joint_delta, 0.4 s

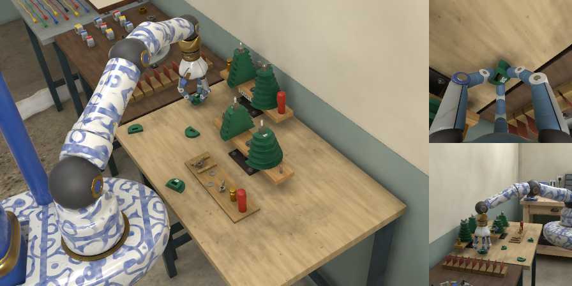R joints -61 67 -7 46 7 67 -68, 399 541 33, 0 1 -100, -54 84 1, 26, tips 0 -21 146, 18 11 146, -18 11 146. Torso joints 534. Base. Camera 257 -822 1040, 10 74 -67, 97 -21 -10

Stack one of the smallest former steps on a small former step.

R523356461665523487464485t500512494i484490492m516491492 B500500500
